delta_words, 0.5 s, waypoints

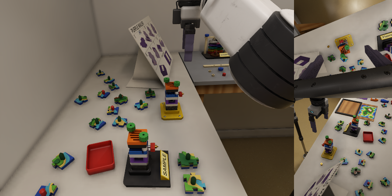R 112 157 532, -1 100 1, -13 0 -99, 110. Base. Camera 386, -3 51 86, 100 5 0

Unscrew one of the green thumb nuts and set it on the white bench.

R left 26 down 50 near 7 cw 44 close 79 B500500500
